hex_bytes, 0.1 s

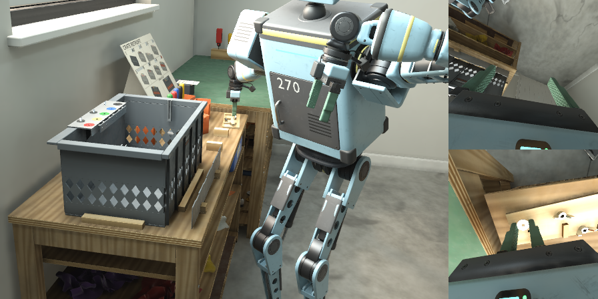R 87 682 2305, 0 100 0, -5 0 -100, 23. L 251 320 1148, -20 98 -2, 9 0 -100, 110. Base. Camera 703, 2 36 93, 100 -5 0

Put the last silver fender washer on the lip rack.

7D683C774800800800E42800800800800800800000800800800
